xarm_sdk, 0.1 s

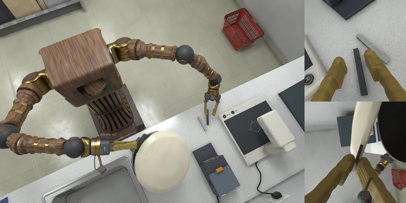R 543 84 1396, 36 91 -22, -37 -8 -93, 4. L 514 575 976, 72 -40 -57, -48 -88 0, 30. Camera 641 109 2177, -27 14 -95, 43 90 1
right.set_servo_cartesian([543.0, 83.6, 1396.3, -103.2, 18.0, -25.6])
right.set_gripper_position(36)
left.set_servo_cartesian([514.1, 575.3, 976.0, 179.7, -55.2, -28.6])
left.set_gripper_position(255)

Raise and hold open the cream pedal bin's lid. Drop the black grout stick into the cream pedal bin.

right.set_servo_cartesian([543.1, 83.0, 1396.7, -103.1, 18.0, -25.6])
right.set_gripper_position(0)
left.set_servo_cartesian([517.4, 573.3, 939.9, 179.9, -55.1, -28.7])
